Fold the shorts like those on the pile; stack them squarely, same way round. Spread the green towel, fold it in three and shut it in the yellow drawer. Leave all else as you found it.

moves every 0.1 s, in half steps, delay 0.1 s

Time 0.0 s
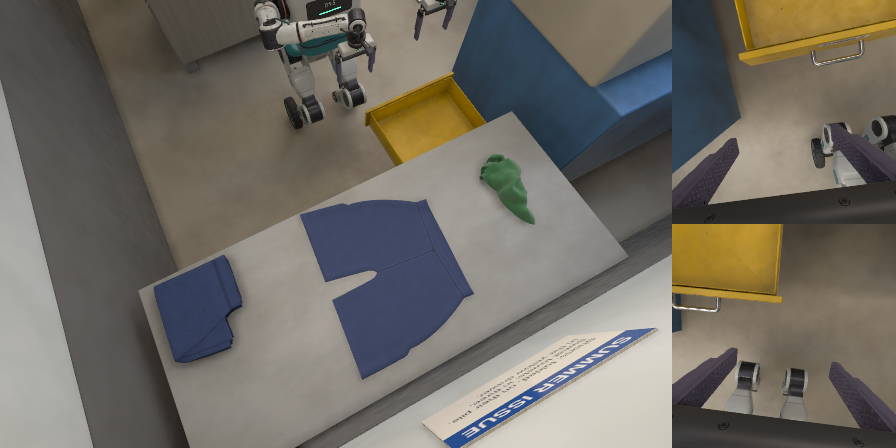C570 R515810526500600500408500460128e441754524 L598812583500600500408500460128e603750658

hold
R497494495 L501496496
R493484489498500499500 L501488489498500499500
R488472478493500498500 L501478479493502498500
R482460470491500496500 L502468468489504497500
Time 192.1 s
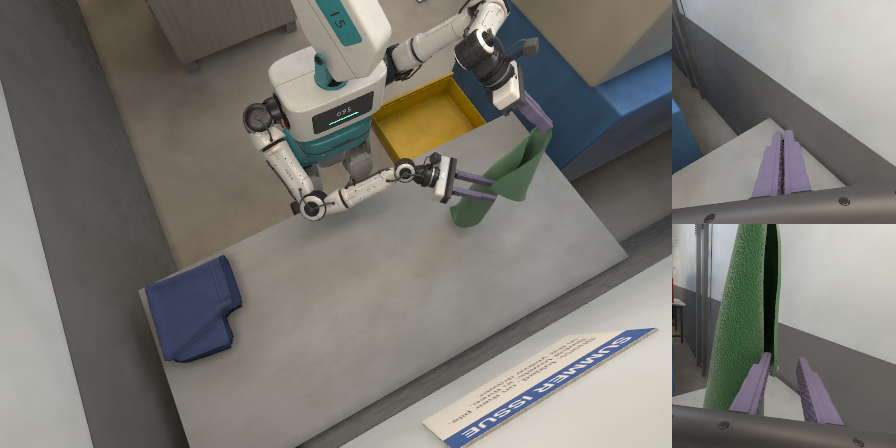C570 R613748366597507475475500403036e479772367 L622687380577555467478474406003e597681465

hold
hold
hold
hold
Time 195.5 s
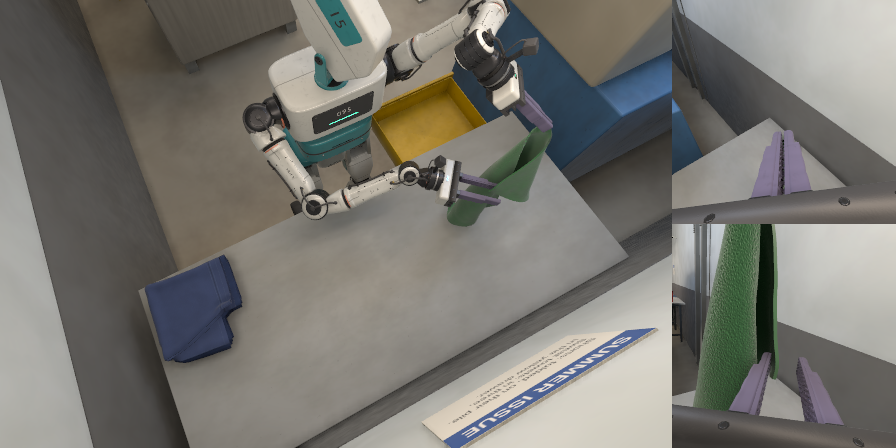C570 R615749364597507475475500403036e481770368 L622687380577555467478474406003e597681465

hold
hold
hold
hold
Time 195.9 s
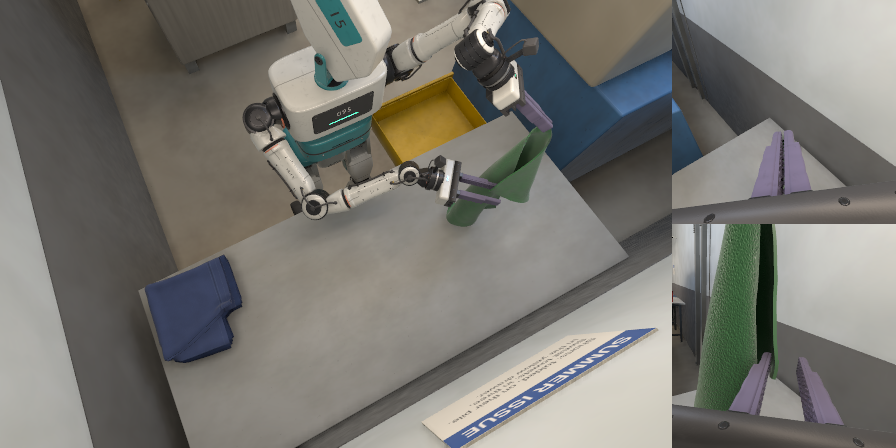C570 R615749364597507475475500403036e481770368 L622687380577555467478474406003e597681465

hold
hold
hold
hold
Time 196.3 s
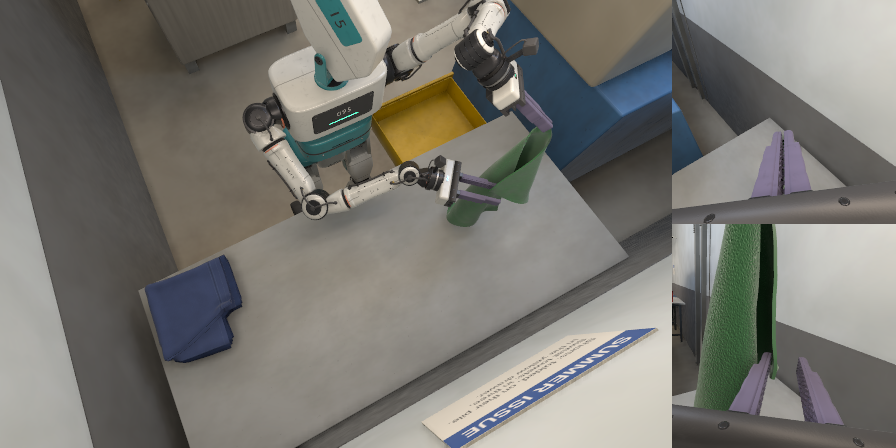C570 R615749364597507475475500403036e481770368 L622687380577555467478474406003e597681465

R500500500500500500464
hold
hold
hold
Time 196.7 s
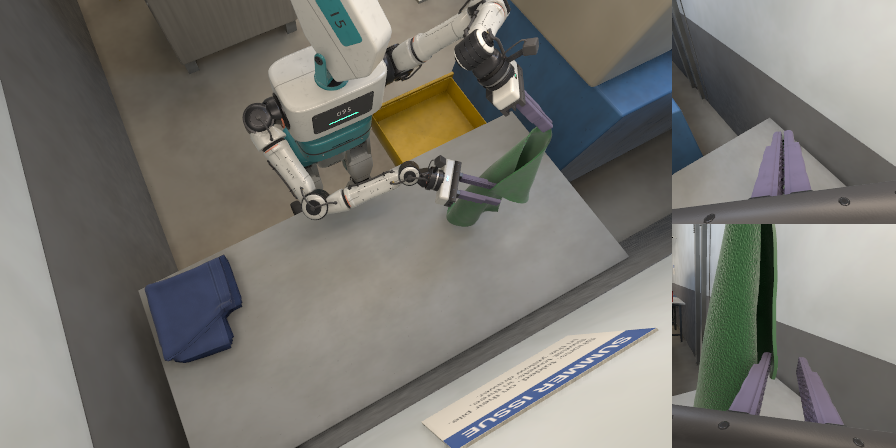C570 R615749364597507475475500403036e481770368 L622687380577555467478474406003e597681465

hold
hold
hold
hold
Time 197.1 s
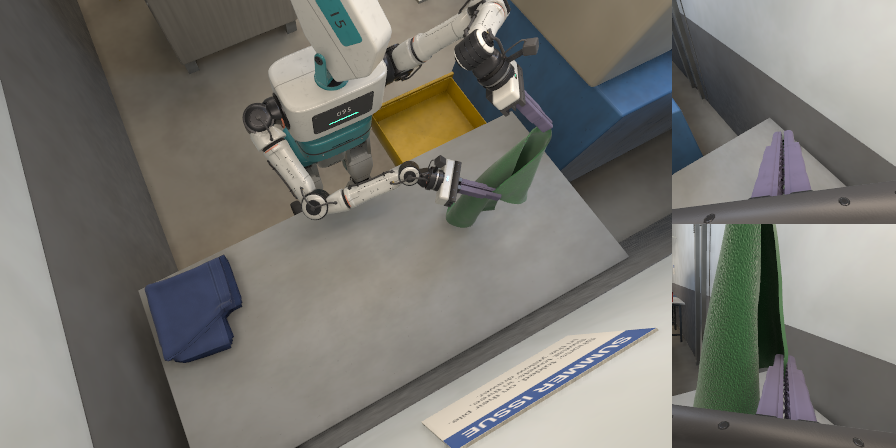C570 R615749364597507475475500403003e481770368 L622687380577555467478474406003e597681465

hold
hold
hold
hold
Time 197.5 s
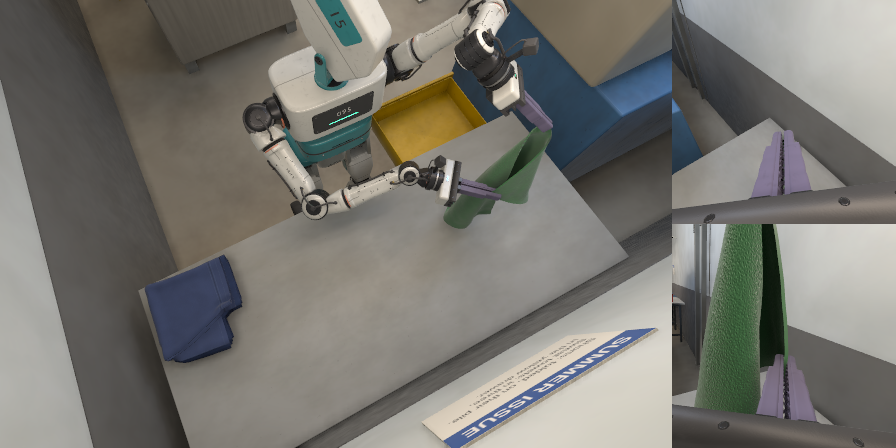C570 R615749364597507475475500403003e481770368 L622687380577555467478474406003e597681465

hold
hold
hold
hold
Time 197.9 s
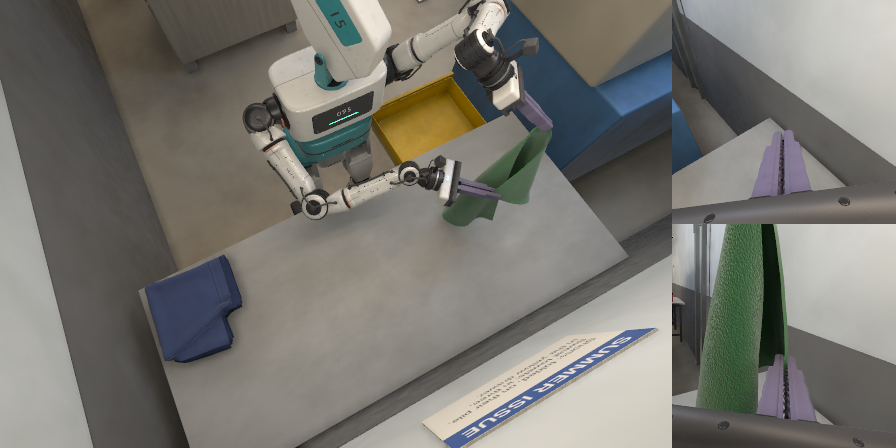C570 R615749364597507475475500403003e481770368 L622687380577555467478474406003e597681465

hold
hold
hold
hold
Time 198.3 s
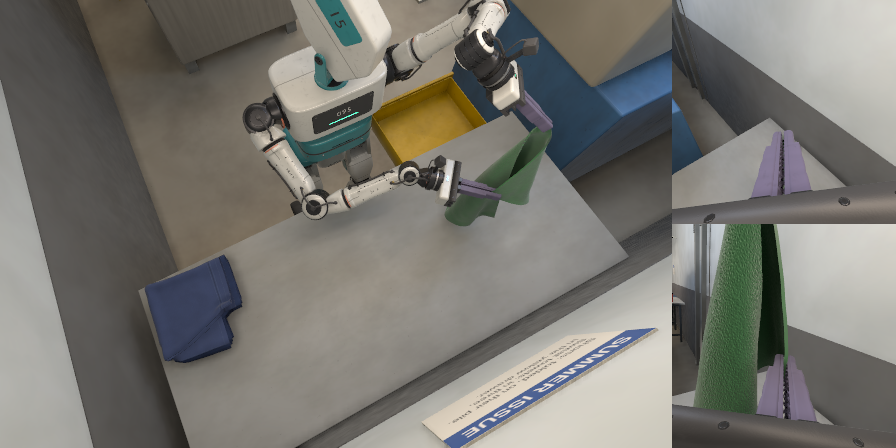C570 R615749364597507475475500403003e481770368 L622687380577555467478474406003e597681465

hold
hold
hold
hold
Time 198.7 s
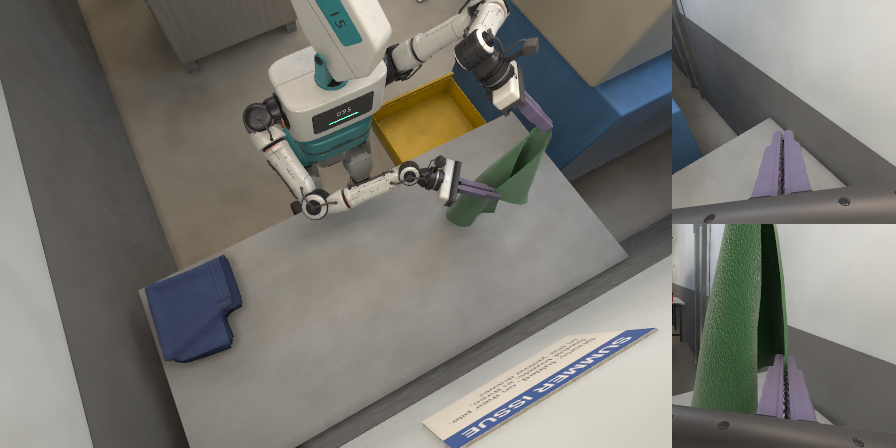C570 R615749364597507475475500403003e481770368 L622687380577555467478474406003e597681465

hold
hold
hold
hold
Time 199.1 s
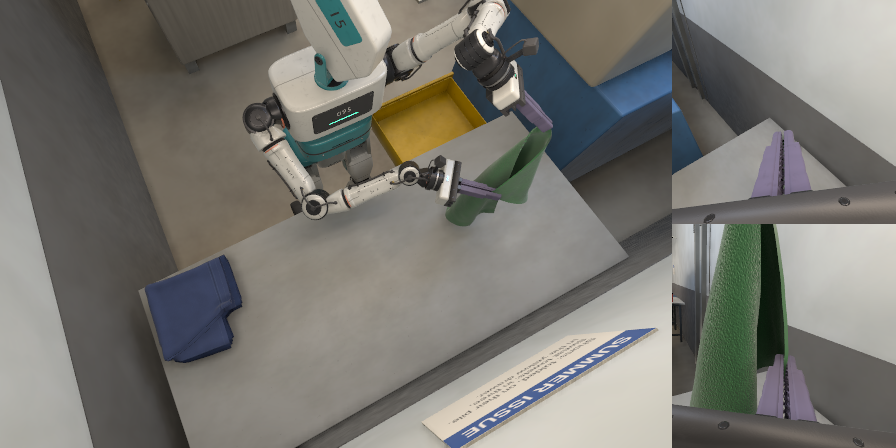C570 R615749364597507475475500403003e481770368 L622687380577555467478474406003e597681465

hold
hold
hold
hold
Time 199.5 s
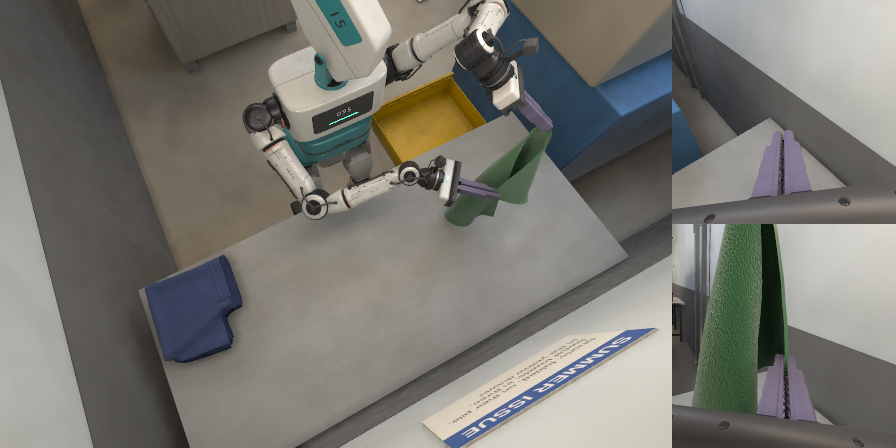C570 R615749364597507475475500403003e481770368 L622687380577555467478474406003e597681465

hold
hold
hold
hold
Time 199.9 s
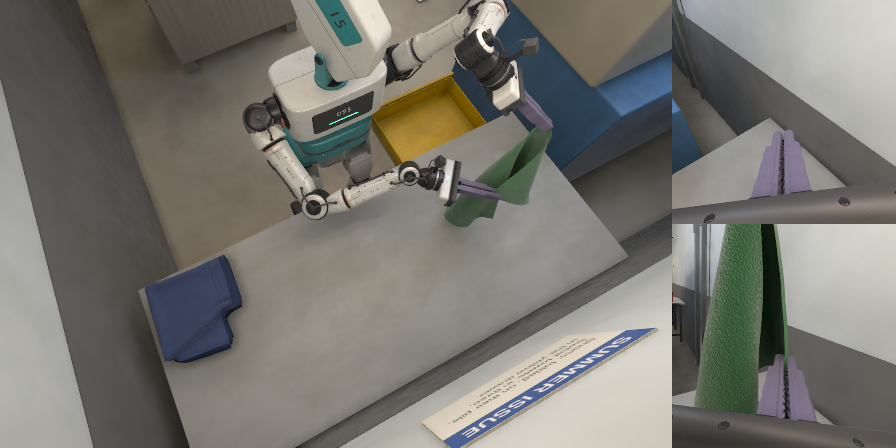C570 R615749364597507475475500403003e481770368 L622687380577555467478474406003e597681465

hold
hold
hold
hold
hold
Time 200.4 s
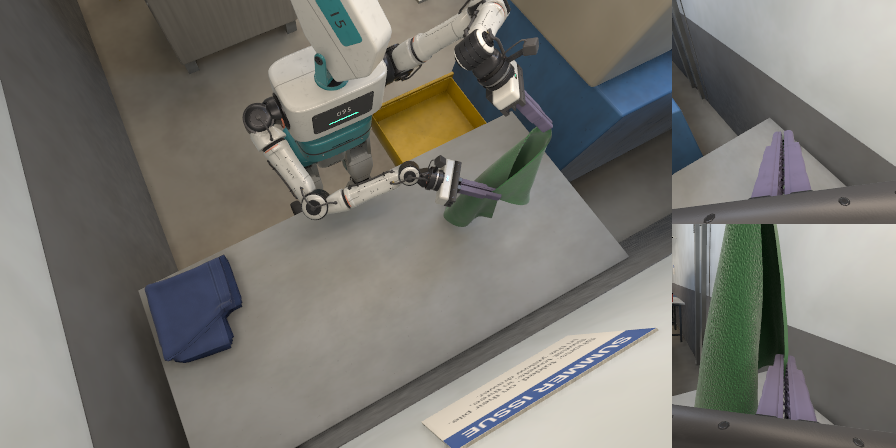C570 R615749364597507475475500403003e481770368 L622687380577555467478474406003e597681465

hold
hold
hold
hold
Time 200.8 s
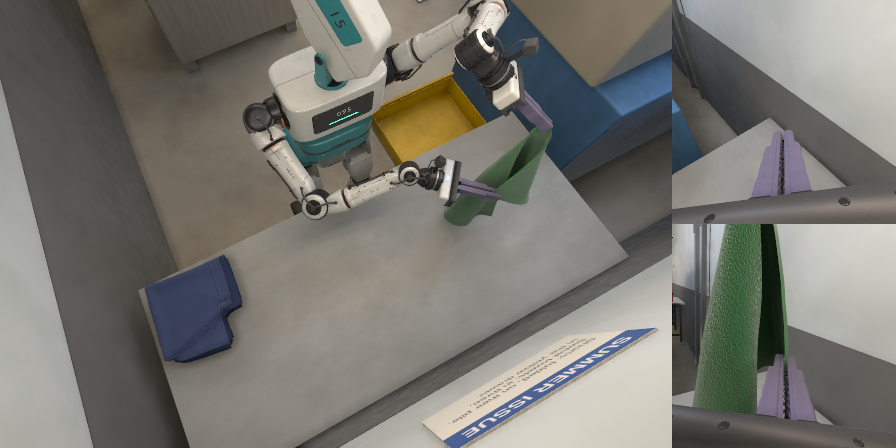C570 R615749364597507475475500403003e481770368 L622687380577555467478474406003e597681465

hold
hold
hold
hold
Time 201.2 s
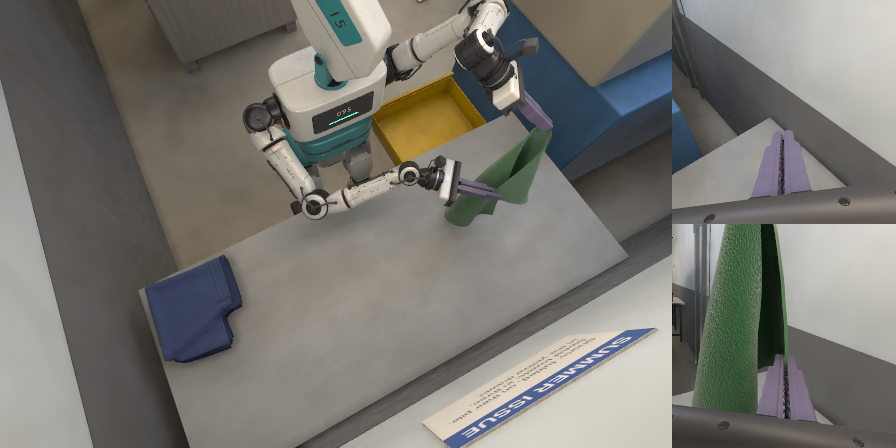C570 R615749364597507475475500403003e481770368 L622687380577555467478474406003e597681465

hold
hold
hold
hold
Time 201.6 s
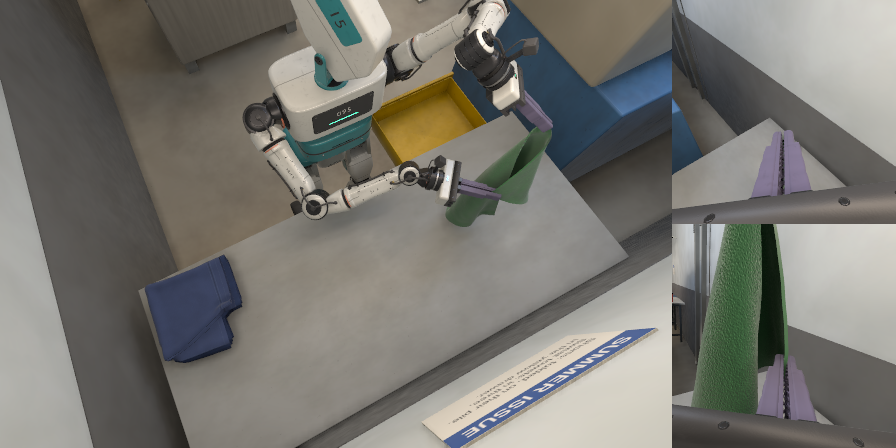C570 R615749364597507475475500403003e481770368 L622687380577555467478474406003e597681465

hold
R496498499 L498500499499504498500
R491496498 L497500497499508498500
R486494495501498502500 L497498497501512496500
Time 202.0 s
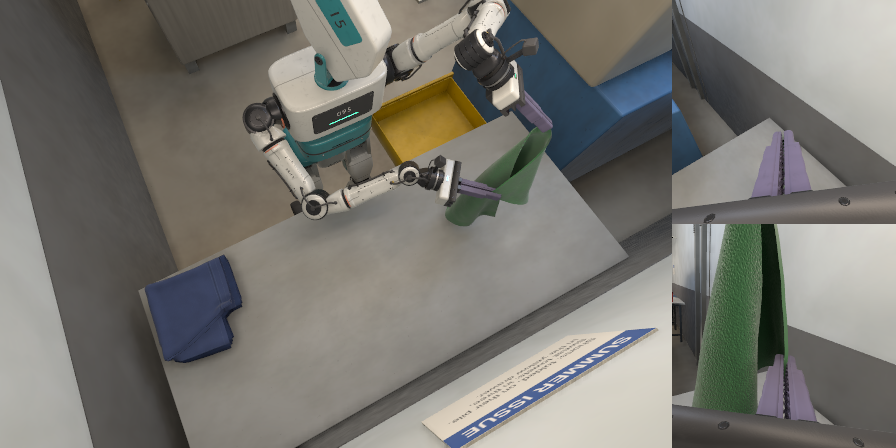C570 R615749364597507475475500403003e481770367 L621687380577554466477474406003e598681466

R481492491501496504500 L497498495501516496500
R475492490501496504500 L496498493501520496500
R473492491501496504500 L494500493502522493500
R473490491501496504500 L494500491502524493500
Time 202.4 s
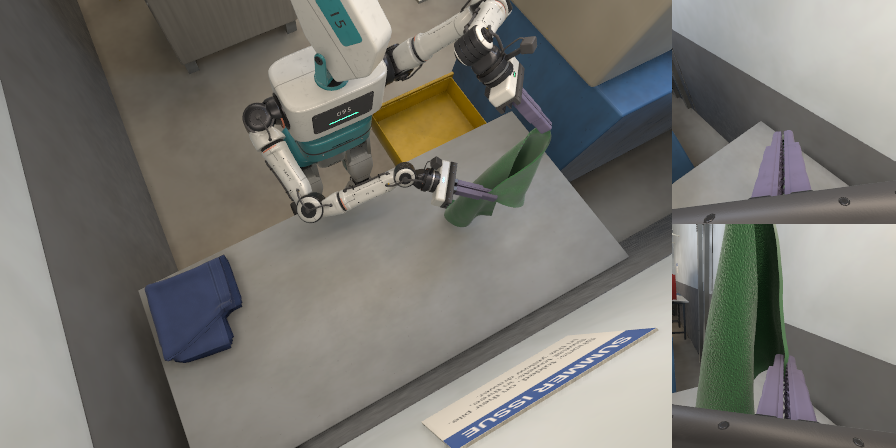C570 R611747362597510477477500403003e477768364 L621687379574552458465476409003e600683469

R472490489501496504500 L494498491502526493500
R472490489501496504500 L494500491502526493500
R473488491501496504500e471476477 L492500492502524493500
R473490491501496504500e471474477 L492498492502524493500
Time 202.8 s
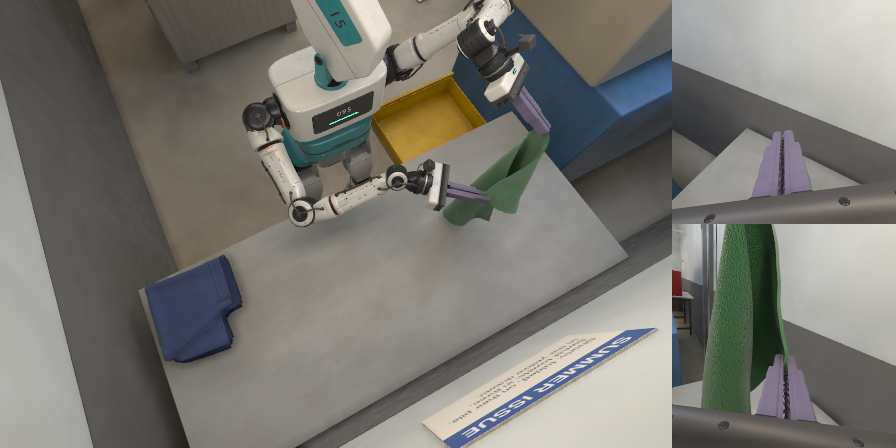C570 R605745360597512480480500402003e471765359 L619687377568549445448480417003e604686475

R472490489501496504500 L492498494502524493500
R472492489501496504500 L494500493502524491500
R472490489501496504500 L492500492502524491500e521526515
R470488489502496506500 L492500492500526494500
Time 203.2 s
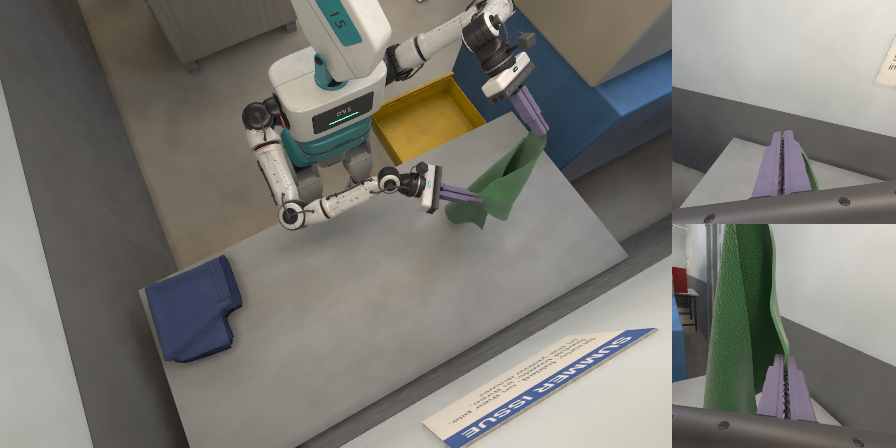C570 R599743357597515482482500402003e465760355 L618687375560546435433485427003e608690479

R468484488502496506500 L489500490498526494500
R466482488501496504500 L489500490498524494500
R463480487501496504500 L487498489498524494500
R461482486499496504500 L485498490497526495500
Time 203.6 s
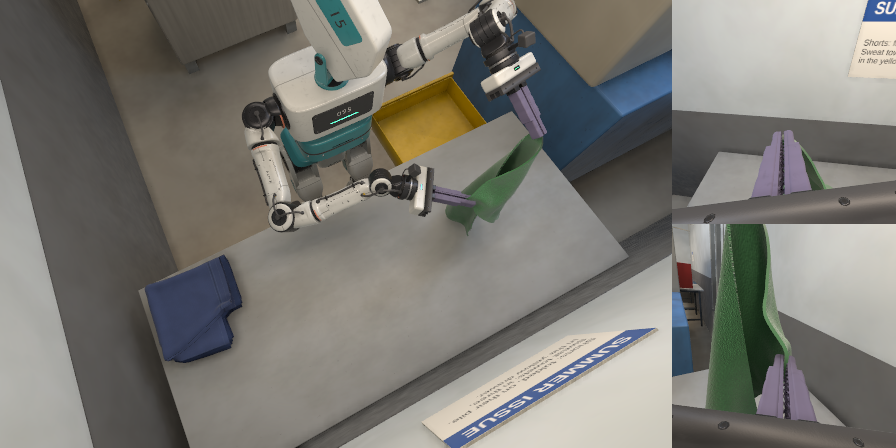C570 R592739355597519485484501401003e458755351 L616687374549544425420488441003e611696482

R461480488499496504500 L485500492497526495500
R463480487501496504500 L487500491497524497500
R463480487502496506500 L487500489497524495500
R463480487 L485500490497526495500
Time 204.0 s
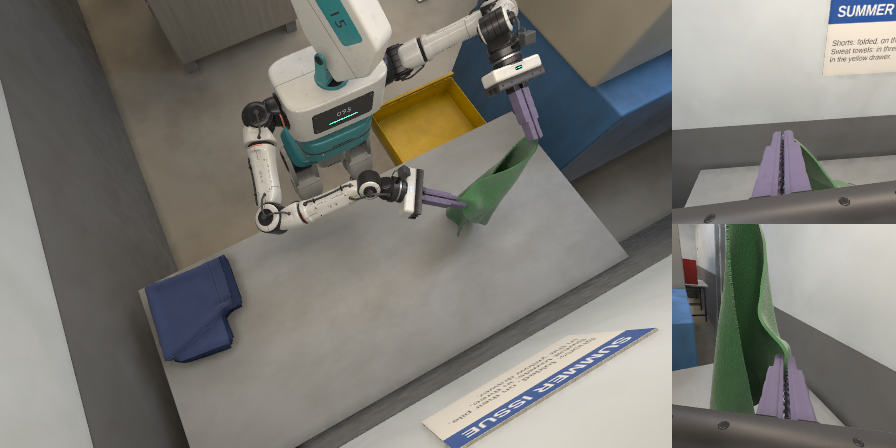C570 R583735352597522487487500401003e450750348 L613687371536540416410491457003e614701485

R463480487501496504500 L485500492497526495500
R463482487502496506500 L487500491497524495500
R463482487500496506500 L485500492497524495500
R463480487 L485500492498524494500
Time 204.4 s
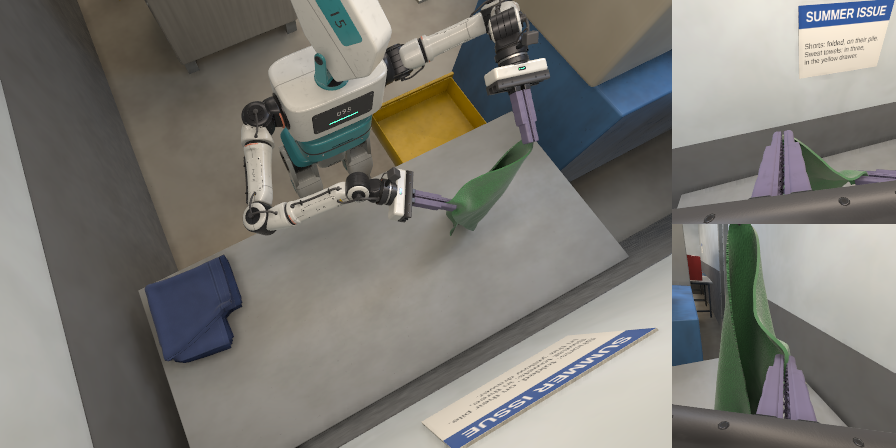C570 R575731349596525490489501401003e443745347 L610687369521537410403494475003e616706487

R461480486501498504500 L486500493498526494500
R461480486502496506500e465478499 L485500492497526495500
R463480487502496506500 L485498492497524497500
R463476487502496506500 L483500492497524497500
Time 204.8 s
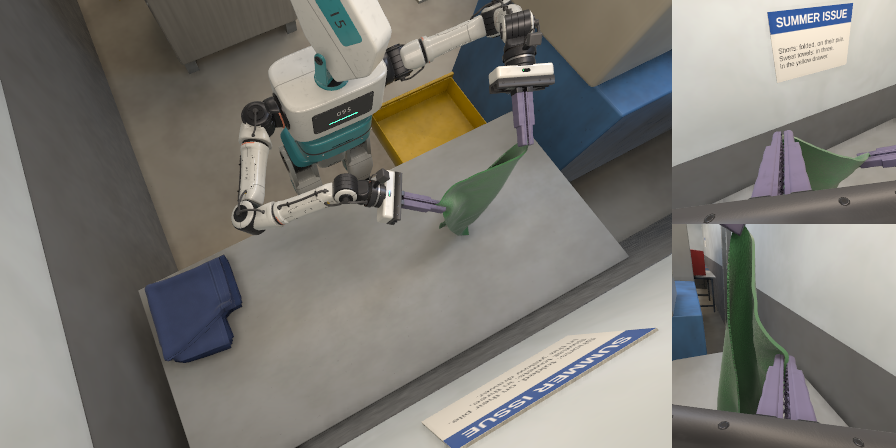C570 R567727346595529492491500400003e435741347 L606687367505535406400498494003e618709488

R463472487500496506500 L483500492497524497500
R465466487500498506500 L483504490498524499500
R467464486500498506500 L482504488498522501500
R466462488500496508500 L482504486500522500500e506508478
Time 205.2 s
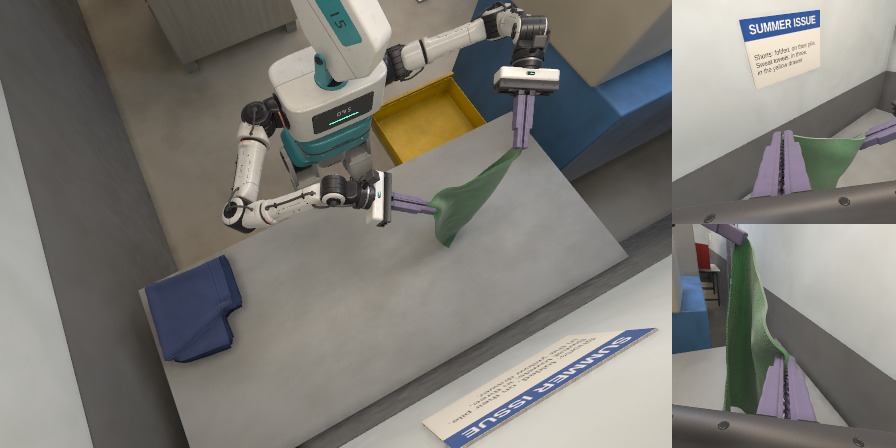C570 R559721343594533494493500400003e431737347 L603687366489533406401500512003e619711487

R466462488500496508500 L480502489500522500500
R465460487500496506500 L480504489498522501500
R465462487502498506500 L480502489498524501500
R466460488502498508500 L480502489498524501500
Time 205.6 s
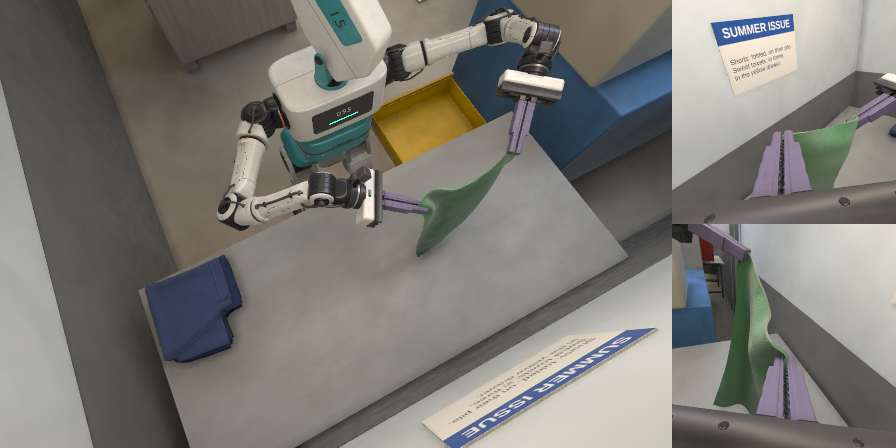C570 R551712340592538496496500400003e429732347 L599688363474533409404500528003e620713483

R466462488500496508500 L481502491499522502500
R466462488500496506500 L483504490499522502500
R466462488500498506500 L483504490498522501500
R465462487500498508500 L482502488498522501500
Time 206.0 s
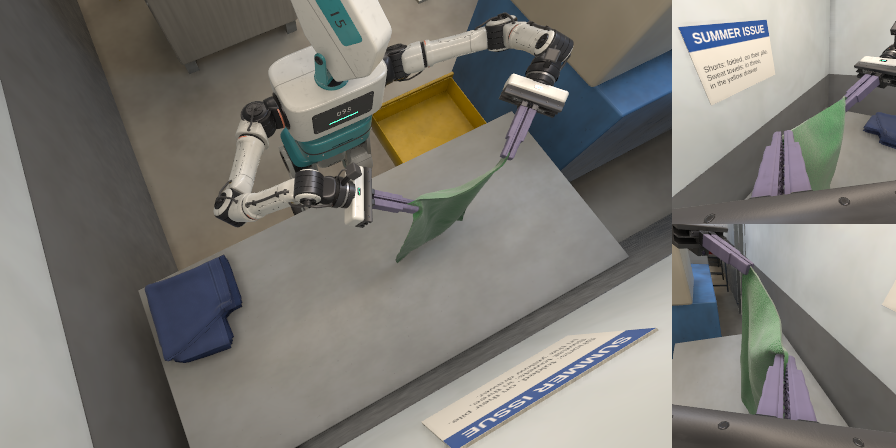C570 R544704337590543498498500400003e429726348 L595688361458532415410499544003e620713477

R466462488500496508500 L481504491500522500500
R468464490500496506500 L483504492500520500500
R473470491499498504500 L488502493500518500500
R480478495501498504500 L490502494500514500500
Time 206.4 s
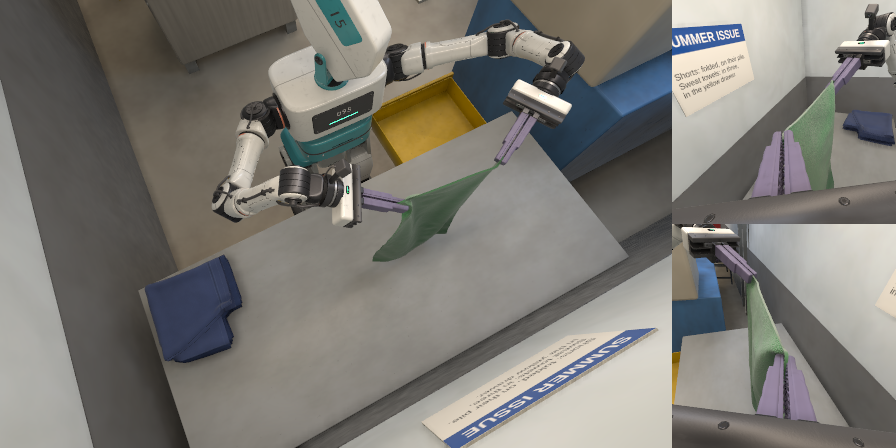C570 R536696335588548501500500400003e429719349 L591689358445531422418500558003e620713471

R486484495 L493500496498508501500
hold
R498496499 L500500500500502500500
L501500502
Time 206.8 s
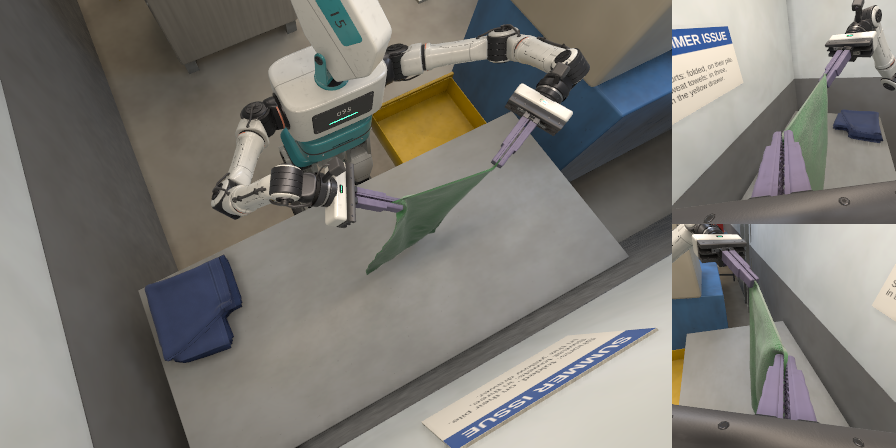C570 R533692334587550502501501400003e430717350 L589689357440530426423500563003e619713467

hold
hold
hold
hold
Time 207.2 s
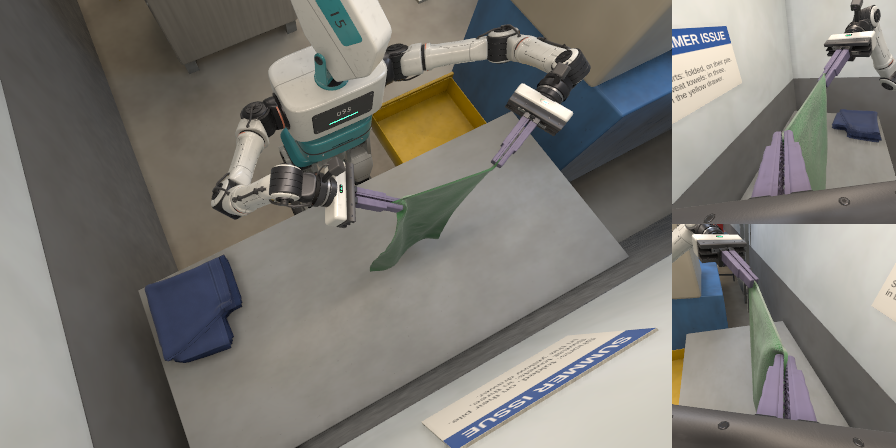C570 R533692334587549501501501400003e430717350 L589689357439531427423500564003e619712467

L501500502
hold
hold
hold
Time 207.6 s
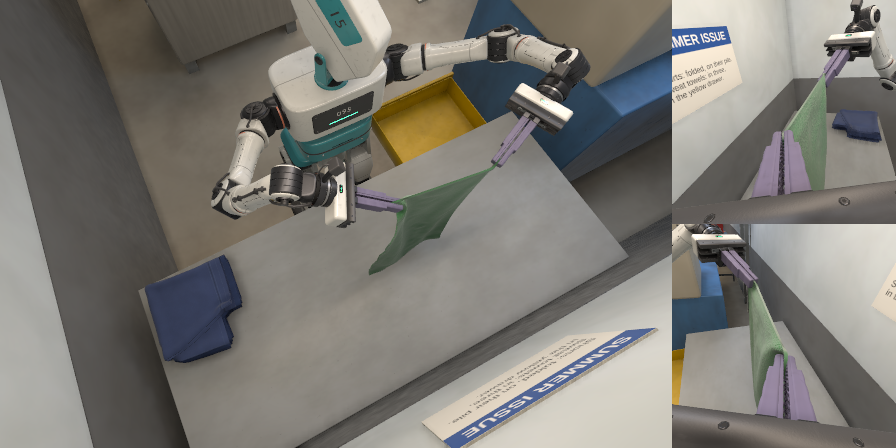C570 R533692334587549501501501400003e430717350 L589689358439531427423500564003e619713467

hold
hold
hold
hold
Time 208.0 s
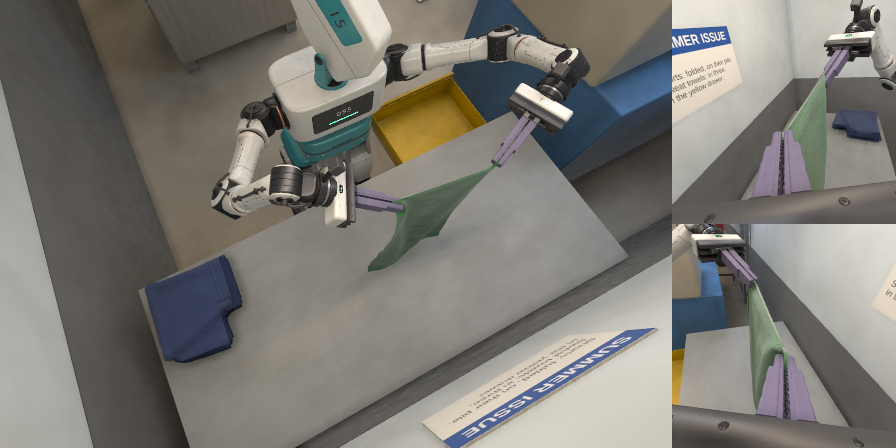C570 R533692334587549501501501400003e430717350 L589689358439531427423500564003e619713467

hold
hold
hold
hold
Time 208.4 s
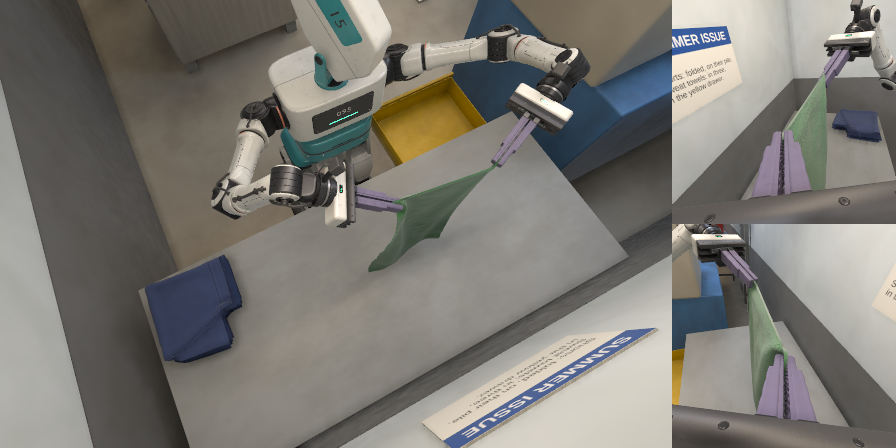C570 R533692334587549501501501400003e430717350 L589689358439531427423500564003e619713467

hold
hold
hold
hold
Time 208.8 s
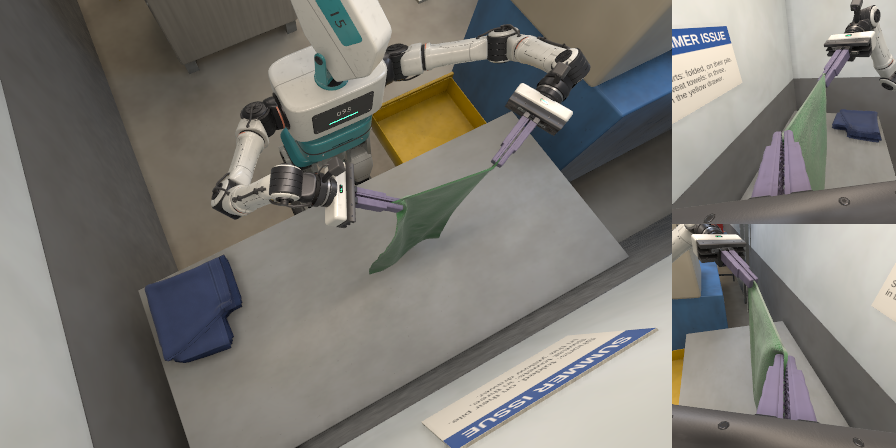C570 R533692334587549501501501400003e430717350 L589689358439531427423500564003e619713467

hold
hold
hold
hold
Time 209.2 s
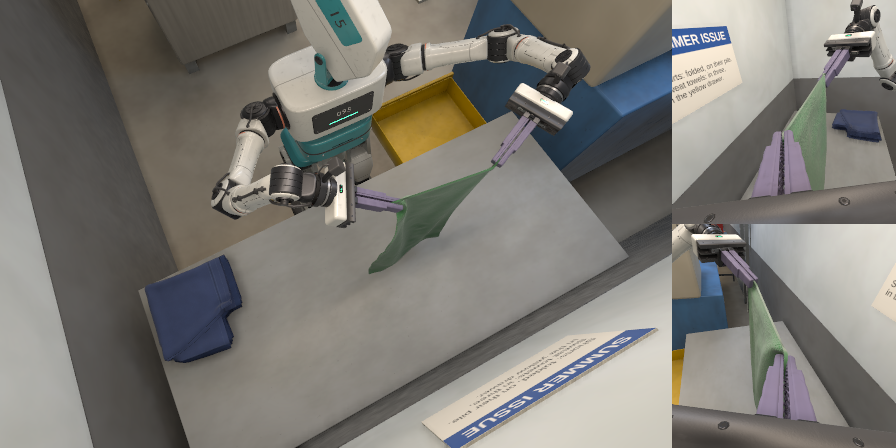C570 R533692334587549501501501400003e430717350 L589689358439531427423500564003e619713467

hold
hold
hold
hold
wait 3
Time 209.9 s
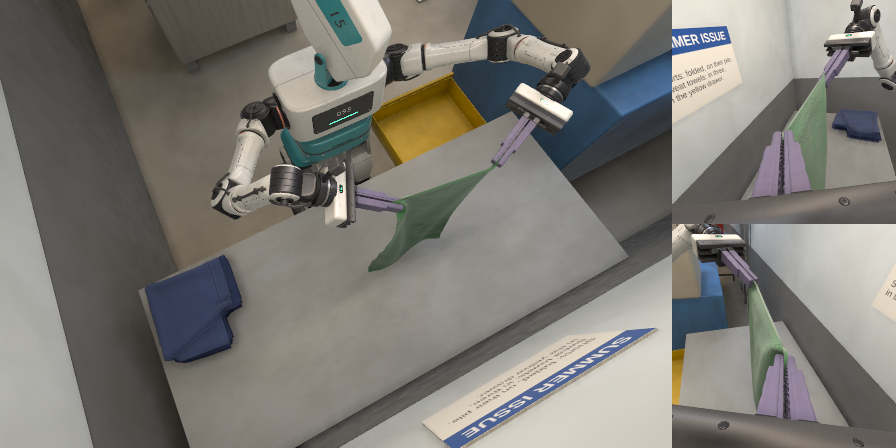C570 R533692334587549501501501400003e430717350 L589689358439531427423500564003e619713467

hold
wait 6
R504500493498502501500 L506500492498496501500
R509500481498506499500e501494502 L510500483498494501500
R516500469498508494500e502498499 L515502471496490501500
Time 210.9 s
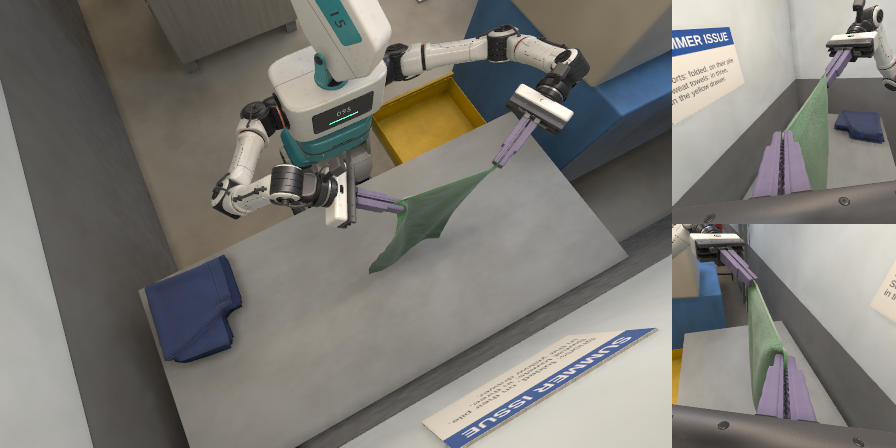C570 R534692333587550500500500400003e430716350 L590689356441530425422500562003e619713467

R522502459498510492500 L520502459492488502500
R528502449498514492500 L524502452490484503500
R531502444498516492500 L529504447491482505500
R532502444497516490500 L531502444491482505500e497496488
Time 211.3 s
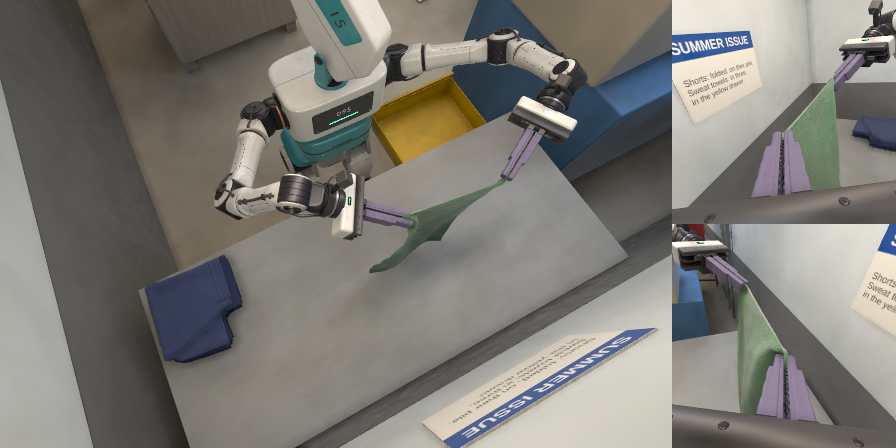C570 R539692323589545492491499400003e432717350 L594690347448525418416502554003e619713465

R532502442497518490500 L530502442490480503500
R530502440497518490500 L531500444490480503500
R530502442497516490500 L529504445490480503500
R532502442495516491500 L531504444491480505500
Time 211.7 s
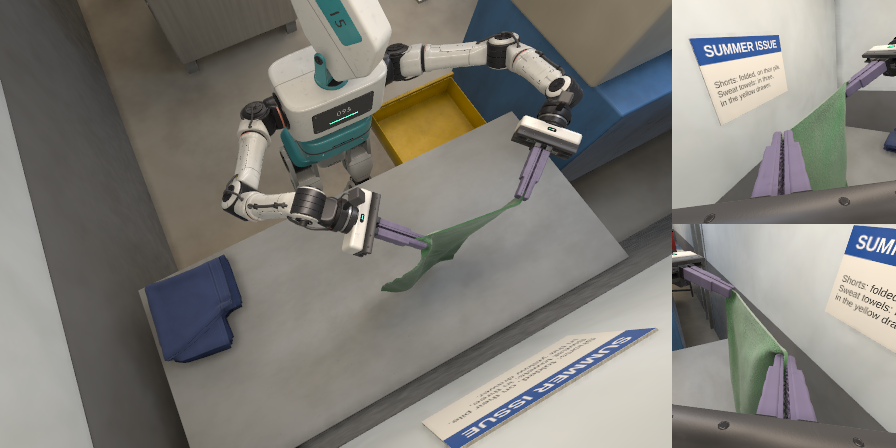C570 R546693310590539480479498402003e437718349 L601690335459518411409503542003e618713462

R531500440495518491500 L531502444491480505500
R530500442497518490500e521498503 L531500446488480503500
R528500443497518490500e523498502 L531502446488480503500
R528500443497518490500e527500501 L531504446491480505500
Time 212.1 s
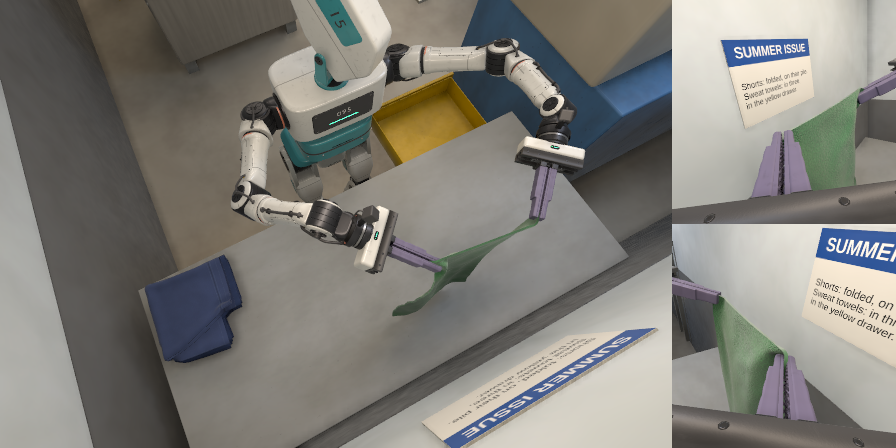C570 R552693299589534470469498405003e442718349 L607691324470511405405503531003e617713456

R530502440497516490500e532500504 L531502446491480505500
R530502440495516491500 L531502446490480503500
R528500443495518491500 L531502446490480503500
R525500448498516492500 L529500453490482503500
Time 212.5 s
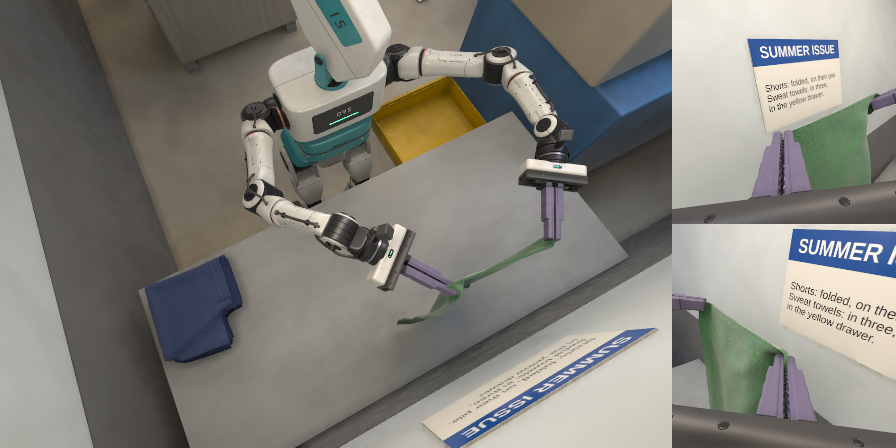C570 R560694285587527458457498410003e450718350 L614691311485503401401501515003e615714449

R521500455498514492500 L525502460492484502500
R516498467498512494500 L519502470495488503500
R510500477499508496500 L513500480496492501500
R505498486 L510498489498494501500
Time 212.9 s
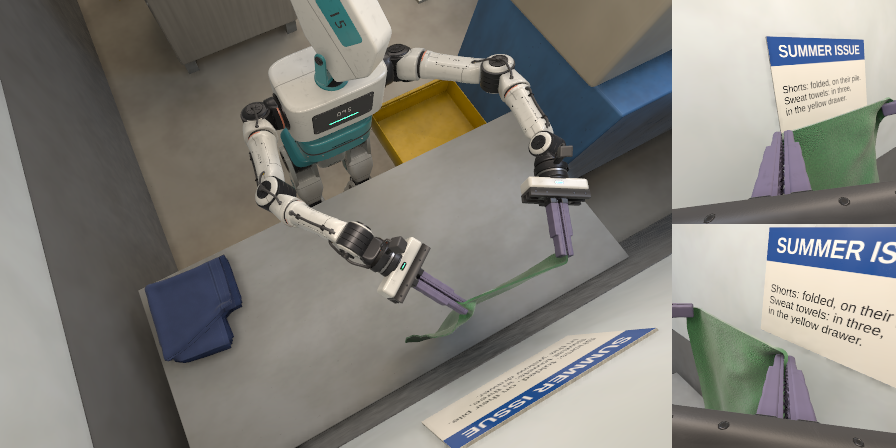C570 R564694276584522450449500414003e458717352 L619692303494497400400500506003e612714442

R501498496499502498500
hold
hold
hold
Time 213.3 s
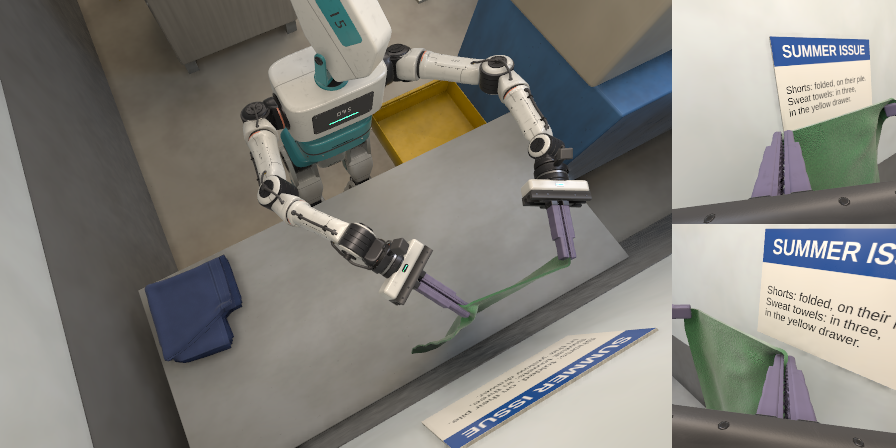C570 R565694275583521449448500415003e460717353 L619692302496497400400500504003e611713441

hold
hold
hold
R497508503500500500500 L499508504500500500500
